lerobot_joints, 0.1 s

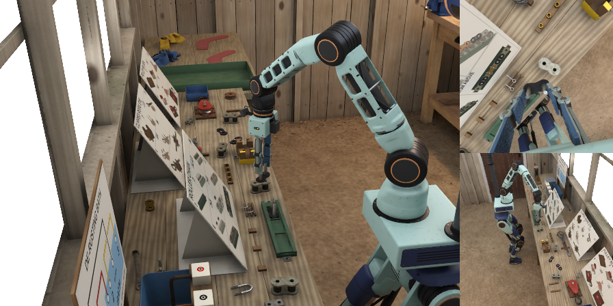R joints 26 29 -27 104 17 51 -27, 357 -359 139, 1 -1 -100, -57 -82 0, 48. Torso joints 377. Base. Camera 602 1206 1007, -8 -88 -46, -99 10 -3
{"j1.pos": 26.2, "j2.pos": 29.0, "j3.pos": -27.5, "j4.pos": 103.5, "j5.pos": 17.0, "j6.pos": 50.7, "j7.pos": -27.0, "grip.pos": 35, "t1.pos": 377.3, "forward.pos": 0.0, "left.pos": 0.0, "turn_left.pos": 0.0}

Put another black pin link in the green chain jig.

{"j1.pos": 21.6, "j2.pos": 22.9, "j3.pos": -25.8, "j4.pos": 112.5, "j5.pos": 14.1, "j6.pos": 47.3, "j7.pos": -28.8, "grip.pos": 29, "t1.pos": 377.3, "forward.pos": 0.0, "left.pos": 0.0, "turn_left.pos": 0.0}
